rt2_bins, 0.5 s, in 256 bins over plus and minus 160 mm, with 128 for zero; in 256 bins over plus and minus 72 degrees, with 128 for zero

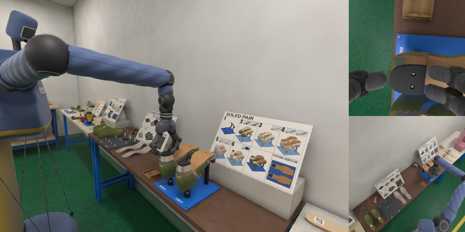R 705 -709 192, 1 2 -100, 98 20 1, 53, tips 0 -38 162, 15 37 163, -15 37 164. Base. Camera 339 -1421 537, 49 85 -19, 87 -50 3

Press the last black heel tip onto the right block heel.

0 125 130 180 124 123 128 106 128 114 139 128 141 137 128 141 137 128 128 128
